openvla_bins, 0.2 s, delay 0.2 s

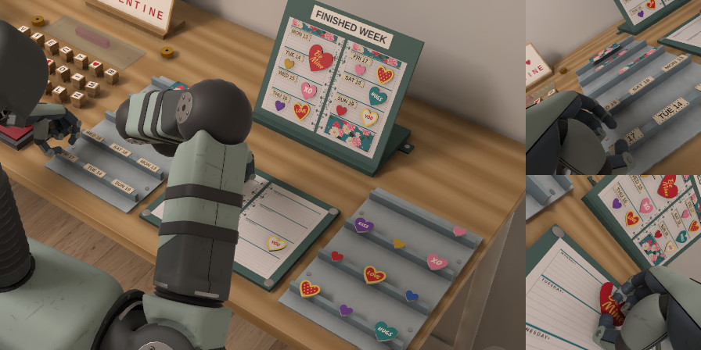R -48 17 1399, 11 74 66, 79 -47 39, 5, tips 14 26 90, 15 51 92, 6 36 61, -8 34 54. L -346 -45 1447, 30 82 49, -59 57 -58, 8, tips 14 -24 91, 15 -54 92, 5 -36 62, -8 -34 55. Base. Camera 1011, 0 -71 -70

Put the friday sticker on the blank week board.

128 128 128 129 126 130 10 128 128 128 128 128 128 128 128 128 128 128 128 128 128 128 128 128 128 26 128 128 128 128 128 128 128 128 128 128 128 128 128 128 128
